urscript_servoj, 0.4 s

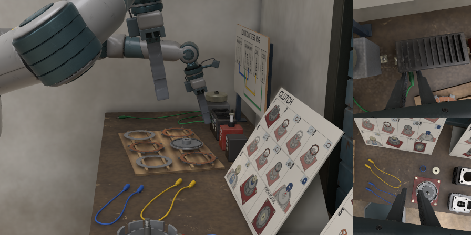R joints 122 63 -88 121 -71 105 -111, 478 -349 328, 17 -3 -99, -16 -99 0, 28. L joints 86 39 -91 57 86 -70 11, 828 394 45, 27 -4 -96, -15 -99 0, 24. Torso joints 632. Base. Camera 233 -1371 561, 25 93 -26, 97 -26 1
servoj([2.1322, 1.1041, -1.5408, 2.1093, -1.2352, 1.8256, -1.9394]) # right
rq_move(200) # right
servoj([1.5049, 0.6752, -1.5884, 1.0006, 1.5058, -1.2157, 0.1835]) # left
rq_move(208) # left
set_torso([0.632])
set_base([0.000, 0.000, 0.0000])

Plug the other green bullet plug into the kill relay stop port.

servoj([2.1339, 1.1055, -1.5399, 2.1121, -1.2339, 1.8263, -1.9377]) # right
servoj([1.5270, 0.7109, -1.5802, 1.0582, 1.5077, -1.2380, 0.1920]) # left
rq_move(199) # left
set_base([0.000, 0.000, 0.0011])
